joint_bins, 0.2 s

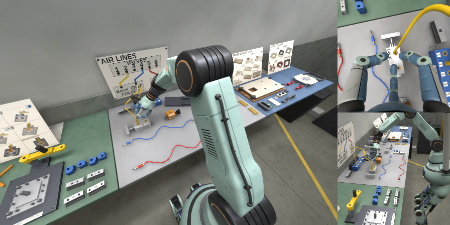R joints -1 30 93 45 53 13, 540 149 983, 7 57 -82, 76 -56 -32, 28, tips 0 -22 147, 19 11 146, -19 11 146. Torso joints 273. Base. Head -25 48. Camera 44 177 1521, 61 -28 -74, -42 -91 0

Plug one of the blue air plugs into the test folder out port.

126 127 137 136 128 149 50 128 128 128 128 128 128 128 128 128 128 128 128 128 128 128
